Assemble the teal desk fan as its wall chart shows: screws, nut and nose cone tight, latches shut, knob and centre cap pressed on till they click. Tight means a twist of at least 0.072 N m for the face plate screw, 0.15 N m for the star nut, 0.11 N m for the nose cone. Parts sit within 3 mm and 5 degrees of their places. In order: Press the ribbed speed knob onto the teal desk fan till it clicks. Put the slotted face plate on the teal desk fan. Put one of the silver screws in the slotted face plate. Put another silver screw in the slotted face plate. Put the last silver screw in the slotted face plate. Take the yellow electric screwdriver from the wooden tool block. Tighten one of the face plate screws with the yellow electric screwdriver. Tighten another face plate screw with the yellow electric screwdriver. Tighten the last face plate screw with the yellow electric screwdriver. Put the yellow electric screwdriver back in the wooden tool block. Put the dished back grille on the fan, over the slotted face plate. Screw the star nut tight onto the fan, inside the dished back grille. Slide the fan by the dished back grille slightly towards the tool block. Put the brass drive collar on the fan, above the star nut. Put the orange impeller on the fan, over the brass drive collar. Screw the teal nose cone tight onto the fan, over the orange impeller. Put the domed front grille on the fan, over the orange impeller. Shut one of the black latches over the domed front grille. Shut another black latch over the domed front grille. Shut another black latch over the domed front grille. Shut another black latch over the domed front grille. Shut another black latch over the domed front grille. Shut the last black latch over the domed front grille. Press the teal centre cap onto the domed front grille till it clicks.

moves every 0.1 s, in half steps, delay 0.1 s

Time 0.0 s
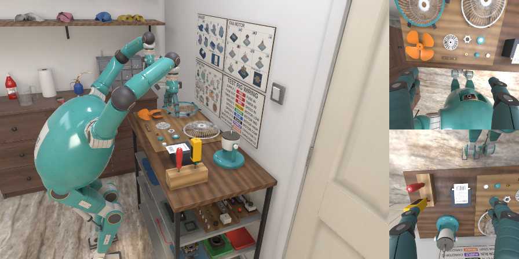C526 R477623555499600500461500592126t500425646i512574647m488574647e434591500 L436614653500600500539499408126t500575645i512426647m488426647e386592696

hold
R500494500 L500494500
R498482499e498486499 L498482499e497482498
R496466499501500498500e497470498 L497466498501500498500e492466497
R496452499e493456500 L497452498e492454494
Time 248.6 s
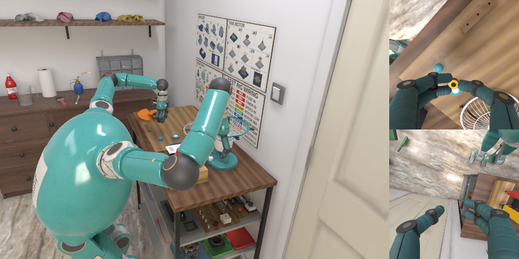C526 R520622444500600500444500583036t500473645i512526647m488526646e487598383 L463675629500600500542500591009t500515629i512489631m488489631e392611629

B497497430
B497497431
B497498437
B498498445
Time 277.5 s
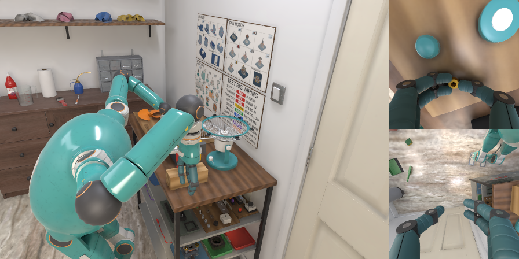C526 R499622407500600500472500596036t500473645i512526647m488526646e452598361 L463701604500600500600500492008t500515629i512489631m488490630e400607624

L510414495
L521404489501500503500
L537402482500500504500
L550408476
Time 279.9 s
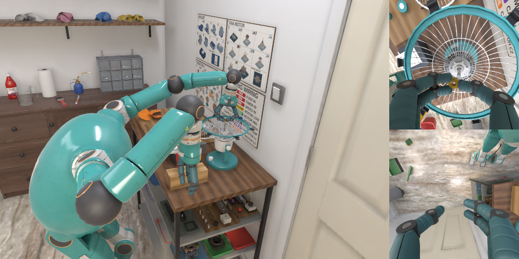C526 R499622407500600500472500596036t500473645i512526647m488526646e452598361 L543641564489599501599511492008t500514629i512489631m488490631e480601582

hold
L499500502
hold
hold
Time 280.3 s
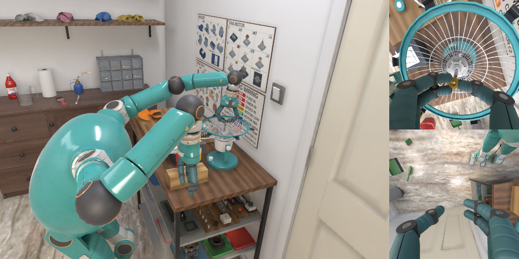C526 R499622407500600500472500596036t500473645i512526647m488526646e452598361 L544642564490599501599510492008t500514629i512489631m488490631e480601582

L502510505499500502500
L503518508
L502514505
L501504503
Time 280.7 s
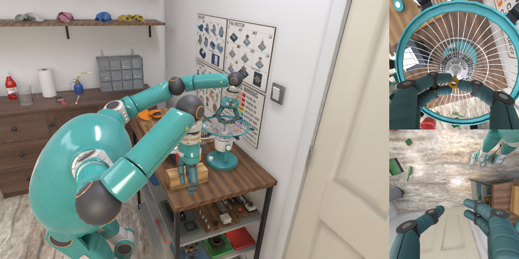C526 R500622407500600500472500596036t500473645i512526647m488526646e452598361 L544644565489599501599511492008t500514629i512489631m488490631e480603582

hold
hold
L500504500i500504498m500503498
L499504497
L498506499
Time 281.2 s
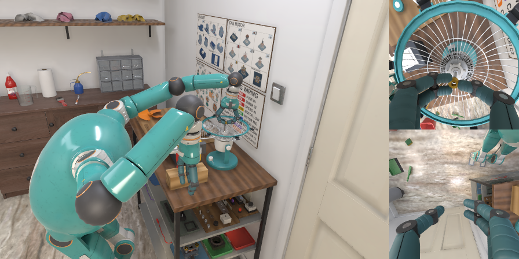C526 R499622407500600500472500596036t500473645i512526647m488526646e452598361 L544644565489599501599511492008t500514629i512489631m488490631e480603582

L500504500
L502506501
L500506500
L500504500
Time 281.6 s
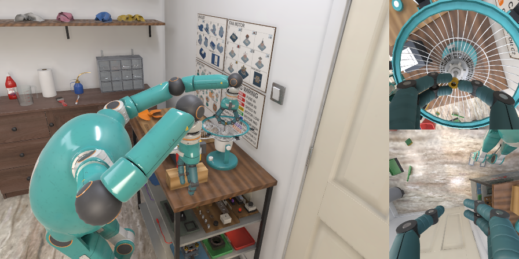C526 R499622407500600500472500596036t500473645i512526647m488526646e452598361 L544646565489599501599511492008t500514629i512489631m488490630e480604583

hold
hold
L500500500
L500504500
L500510500
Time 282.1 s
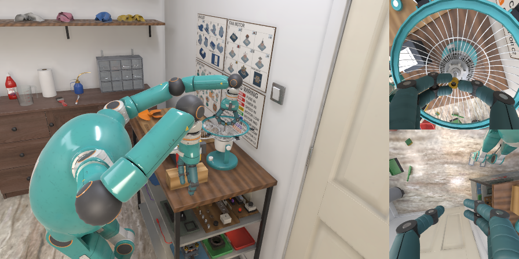C526 R499622407500600500472500596036t500473645i512526647m488526646e452598361 L544646565489599501599511492008t500514629i512489631m488490630e480604583

L500512500
L500510500
L500508500
hold
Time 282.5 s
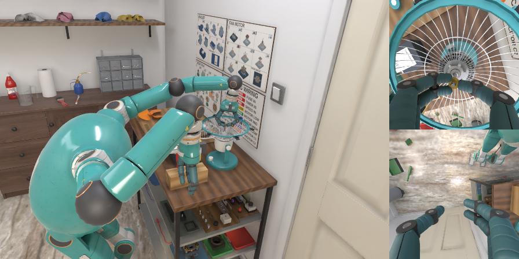C526 R499622407500600500472500596036t500473645i512526647m488526646e452598361 L544648565489599501599511492008t500514629i512489631m488490630e480605584

hold
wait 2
L500502500
L500506500
L500510500
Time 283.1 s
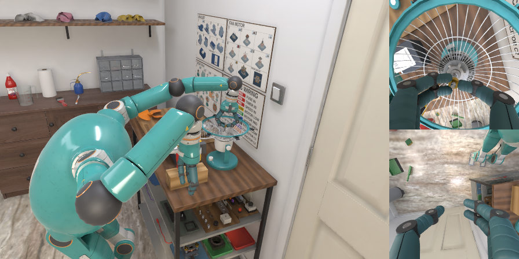C526 R499622407500600500472500596036t500473645i512526647m488526646e452598361 L544649565489599501599511492008t500514629i512489631m488490630e480605584

L500512500
L500510500
L500510500
L500510500
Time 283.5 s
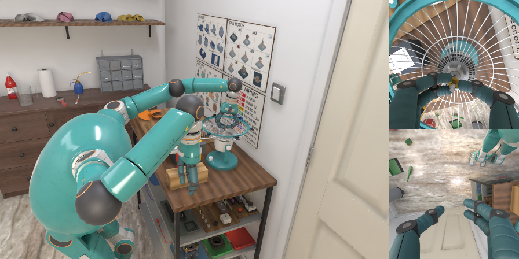C526 R499622407500600500472500596036t500473645i512526647m488526646e452598361 L544651565489599501599511492008t500514629i512489631m488490630e480606585

L500510500
L500510500
L500510500
L500510500
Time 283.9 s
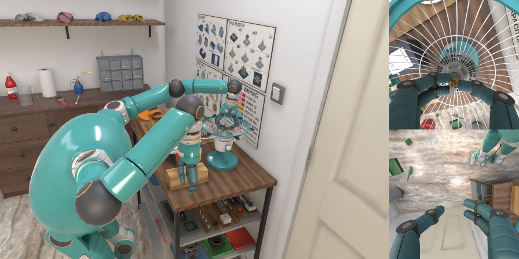C526 R499622407500600500472500596036t500473645i512526647m488526646e452598361 L544653565489599501599511492008t500514629i512489631m488490630e480607585

L500510500
hold
L500502500
hold
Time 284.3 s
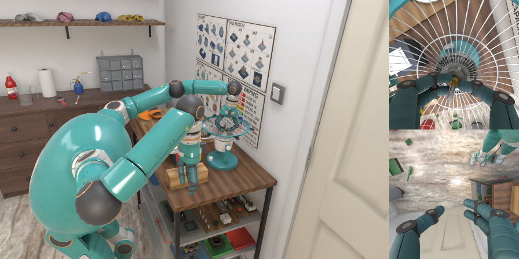C526 R499622407500600500472500596036t500473645i512526647m488526646e452598361 L544655565489599501599511492008t500514629i512489631m488490630e480608586

hold
Lt500499500i500503498m500502499
Lt500499500i500501500m500501500
Lt500501500i500499500m500499500
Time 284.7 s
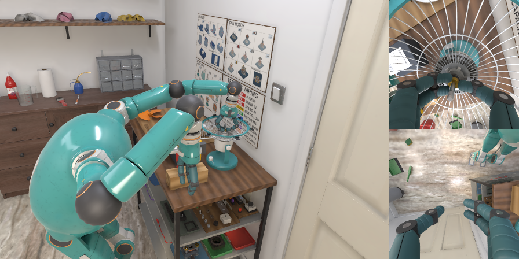C526 R499622407500600500472500596036t500473645i512526647m488526646e452598361 L544655565489599501599511492008t500515629i512489631m488490630e480608586

Lt500503500i500497500m500497500
Lt500504500i500496500m500496500
Lt500507501i500492500m500491500
Lt500504500
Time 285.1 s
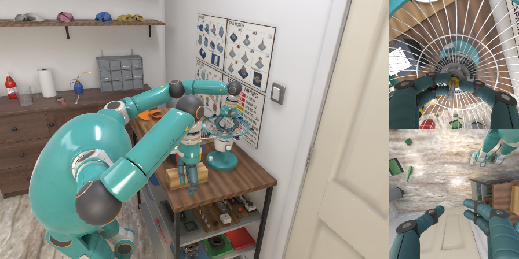C526 R499622407500600500472500596036t500473645i512526647m488526646e452598361 L544655565489599501599511492016t500519629i512485631m488486630e480608586

hold
hold
hold
L500494500
L500476500
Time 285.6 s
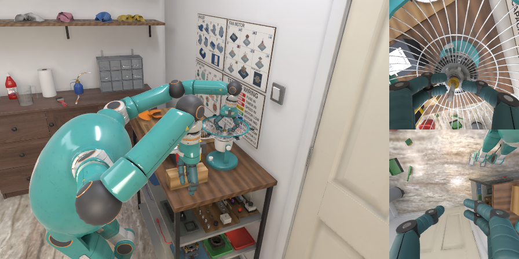C526 R499622407500600500472500596036t500473645i512526647m488526646e452598361 L544655565489599501599511492024t500521629i512480631m488480631e480607586

L500456500
L500440500
L501442498
L500466500
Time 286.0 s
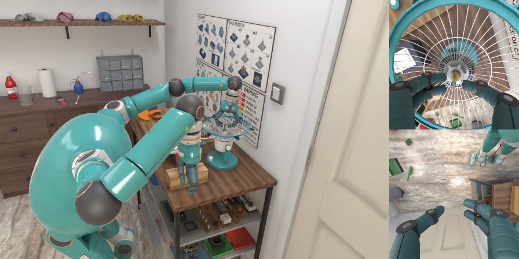C526 R499622407500600500472500596036t500473645i512526647m488526646e452598361 L544645565489599501599511492024t500521629i512480631m488480631e480603582

hold
hold
hold
L489478511t500506501i500494500m500494500
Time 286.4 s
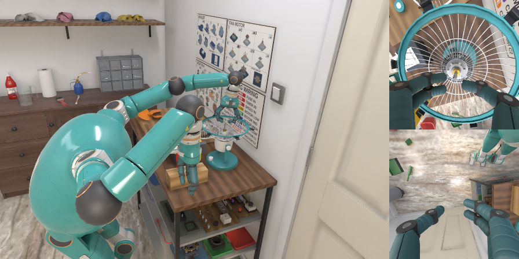C526 R499622407500600500472500596036t500473645i512526647m488526646e452598361 L544642565489599501599511492024t500521629i512480631m488480631e480602582

L477460527502500501500t500512502i500489500m500488500e479468516
L458468553504500500500e461466545
L441490571508500501500m500493500e445482571
L431506585510502502500e434494582
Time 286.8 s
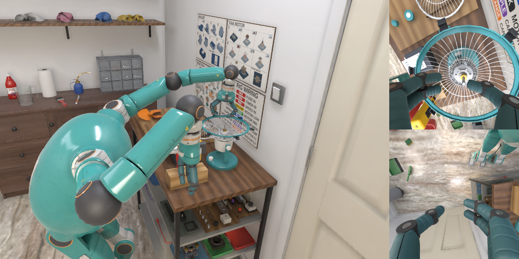C526 R499622407500600500472500596036t500473645i512526647m488526646e452597361 L536637575489599505599511492046t500532631i512470631m488469631e472597591

L430512587510502502500
L431512585511502500500t500500499
L432514583511500500500
L431514585510500502500
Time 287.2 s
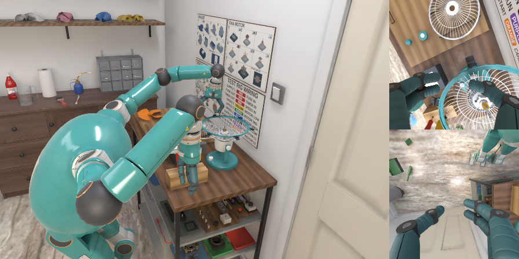C526 R499622407500600500472500596036t500473645i512526647m488526646e453598361 L521640594489599513599512492047t500533630i512469631m488469631e457598607

L431514585510502502500
L431514585510502502500
L431514585510502502500
L431514585510502502500
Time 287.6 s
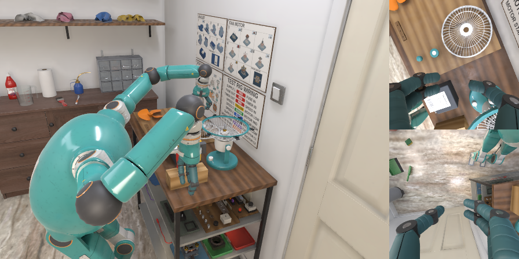C526 R499622407500600500472500596036t500473645i512526647m488526646e453598361 L506643612489597520599513492047t500533630i512469631m488469631e441600617

L431514585511502500500
L431514585511500500500
L429516584511500500500
L429518584511502500500
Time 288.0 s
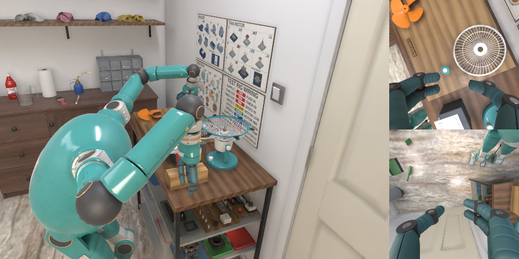C526 R499622407500600500472500596036t500473645i512526647m488526646e453598361 L491646631490596528599513492047t500533630i512469631m488469631e424604623

L431522585510502502500
L434528584510502502500
L433532581511502500500
L433534581511500500500
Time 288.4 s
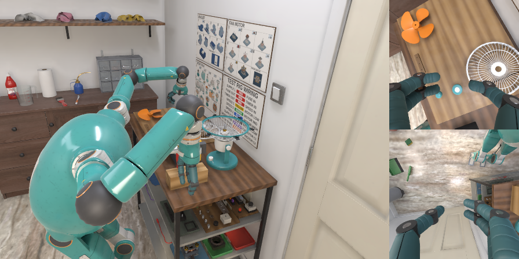C526 R499622407500600500472500596036t500473645i512526647m488526646e453598361 L477652649490593535599514492047t500533630i512469631m488469631e408607625

L433534581511500500500
L435534580513502501500e439514496
L433534579513502501500
L435536580511502500500
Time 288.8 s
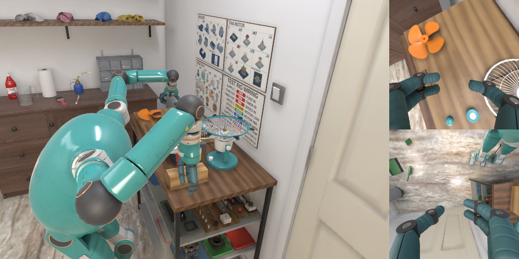C526 R499621407500600500472500596036t500473645i512526647m488526646e452597361 L463659667490590543599514492047t500533630i512469631m488469631e396609624

L432538583511502500500
L433536581511502500500
L433534579511500500500e467506492
L433534579511502500500e472508494
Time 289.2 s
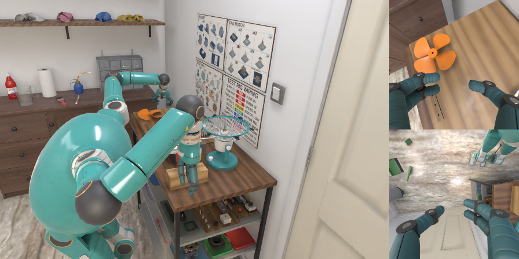C526 R499622407500600500472500596036t500473645i512526647m488526646e452597361 L448667685490587549599515493047t500533630i512469631m488469631e387610622

L435536580511502500500e477508493
L433536581511502500500e486508497
L436536578513502501500
L441536570511502500500
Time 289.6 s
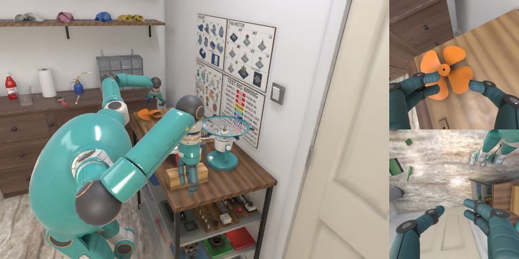C526 R499622407500600500472500596036t500473645i512526647m488526646e452598361 L434675702491582556598516492047t500533630i512469631m488469631e384611621

L449540560509502499500
L467544541507500498500
L483544523504500500500e512510507
L492526510
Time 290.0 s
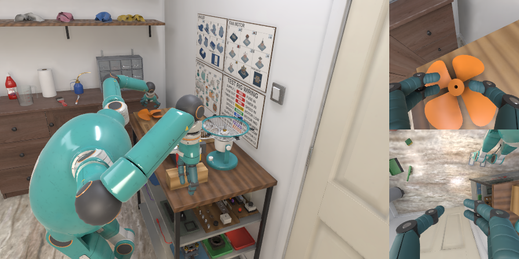C526 R499621407500600500472500596036t500473645i512526647m488526646e452598361 L426684712491580560598516493047t500533630i512469631m488469631e386612622

L499510502
hold
hold
L501526496
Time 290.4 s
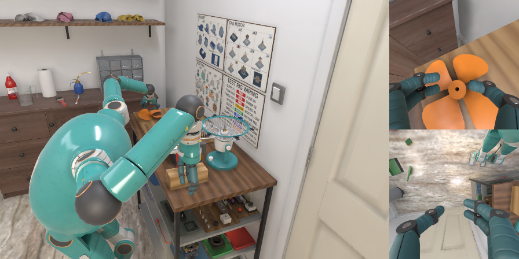C526 R499622407500600500472500596036t500473645i512526647m488526646e452597361 L426685712492579560598516493047t500533630i512469631m488469631e387613623

L502552494
L501556496e533494508
L500544500e536490507
L498526499e524494505
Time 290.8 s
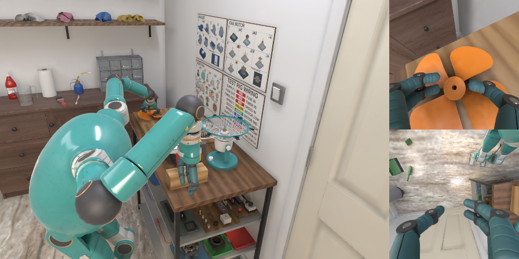C526 R499622407500600500472500596036t500473645i512526647m488526646e452598361 L426696711491579560598516493047t500533630i512469631m488469631e393612624

Le508498501
hold
hold
Lt500497500i500505500m500504500
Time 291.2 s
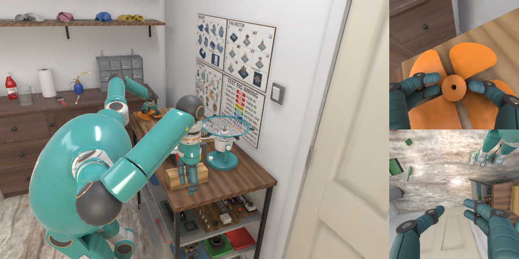C526 R499622407500600500472500596036t500473645i512526647m488526646e453598361 L426697711492580560598516493047t500533630i512469631m488469631e394611624

Lt500496500m500505500
Li500505500m500505500
Lt500494500i500505500m500505500
Li500505500m500505500
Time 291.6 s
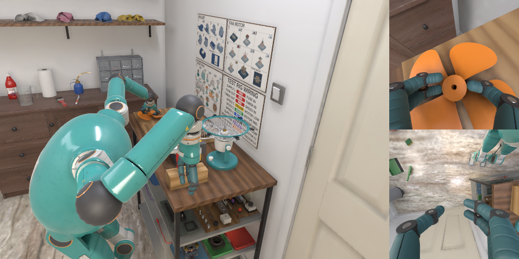C526 R499622407500600500472500596036t500473645i512526647m488526646e453598361 L426697711491580560598516493038t500529630i512475631m488473631e394611624

Lt500500499i500505500m500500499
Li500505499m500500499
Li500505500
Li500505500
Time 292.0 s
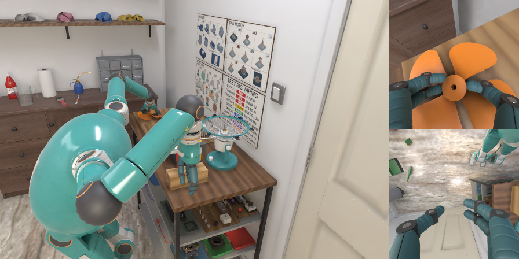C526 R499622407500600500472500596036t500473645i512526647m488526646e453598361 L426697711491580560598516493036t500529629i512480631m488473631e394611624

Li500505500
Li500505500
Li500505500
Li500505500
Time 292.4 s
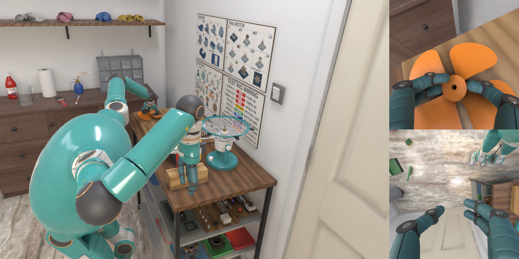C526 R499622407500600500472500596036t500473645i512526647m488526646e453598361 L426697711492580560598516493033t500529629i512486631m488473631e394611624

Li500505500
Li500505500
Li500505500
Li500505500
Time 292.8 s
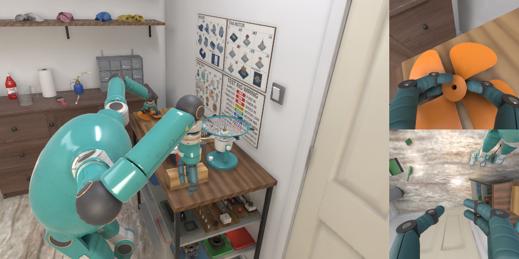C526 R499622407500600500472500596036t500473645i512526647m488526646e453598361 L426697711492580560598516493030t500529629i512492631m488473631e394611624

Lt500495500i500500499m500501500
Lt500493499i500501498m500503499
Lt500492498i500501498m500505499
Lm500506498
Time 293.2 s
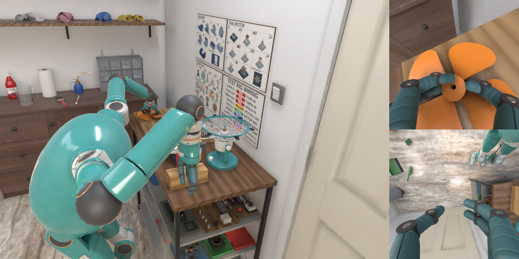C526 R499622407500600500472500596036t500473645i512526647m488526646e453598361 L426697711492580560598516493026t500526630i512494629m488472631e394611624

Lt500493498i500503499m500508498
hold
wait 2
L507474494e487490495
L515448482e472482489
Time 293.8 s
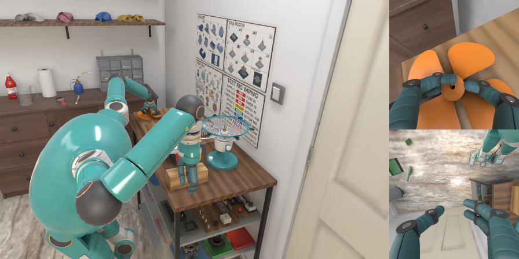C526 R499622407500600500472500596036t500473645i512526647m488526646e453598361 L426697711491580560598516493024t500525630i512497628m488472631e393611624

L530438462
L545440444
L557440434
L562444427
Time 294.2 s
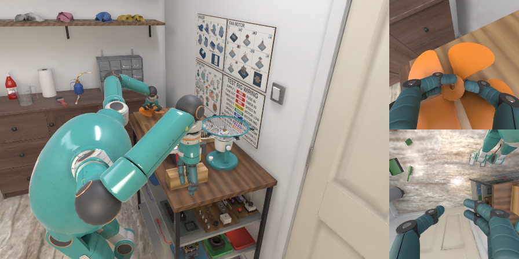C526 R499622407500600500472500596036t500473645i512526647m488526646e452597361 L434683702492579560598516493023t500525630i512497628m488472631e386607621

L560450427498498499500e493500497
L561450425
L563450425
L562450427500498500500
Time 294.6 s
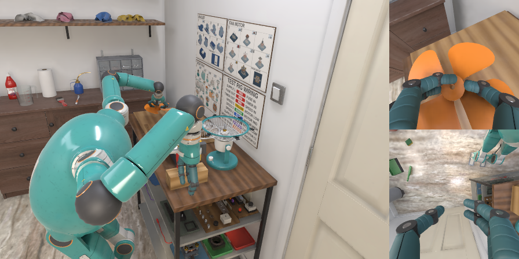C526 R499622407500600500472500596036t500473645i512526647m488526646e452598361 L447672686492580560599515493023t500525630i512497628m488472631e386606621

L562450427
L563450426
L563450426
L563448426e546506513
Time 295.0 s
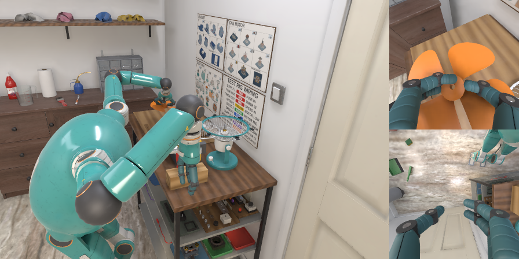C526 R499622407500600500472500596036t500473645i512526647m488526646e452598361 L460661670491580560599515494023t500525630i512497628m488472631e393605622

L563448425
L562448427500498500500
L560450427
L561450425
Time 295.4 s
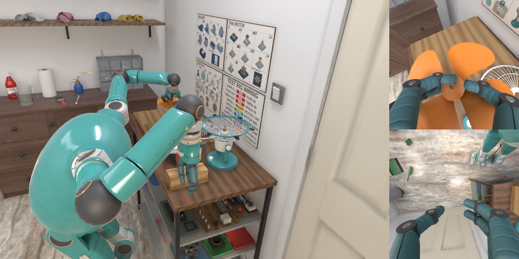C526 R499622407500600500472500596036t500473645i512526647m488526646e452597361 L473649654491579560599515494023t500525630i512497628m488472631e405606625

L563456424
L563464424
L559474429
L555482435e570484484
